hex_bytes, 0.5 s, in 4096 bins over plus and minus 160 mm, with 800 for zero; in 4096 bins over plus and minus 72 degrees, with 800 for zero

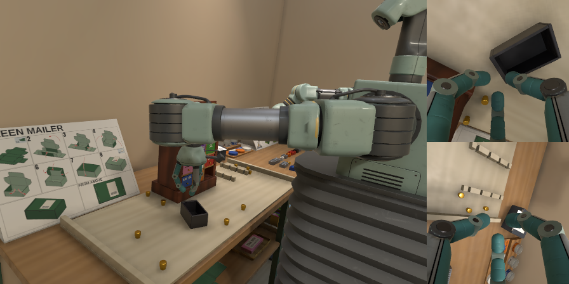R 253 219 1208, -63 77 7, -52 -49 70, 24, tips 0 -20 146, 17 10 147, -17 10 146. L -45 361 794, 1 100 0, 44 -1 -90, 23, tips 0 20 146, 17 -10 146, -17 -10 146. Base. Camera 456, 2 24 97, 100 -9 0

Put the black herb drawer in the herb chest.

800800800800800800D438008008008008008008008008008038048BA800800800D57800800800800800800800800800800800800
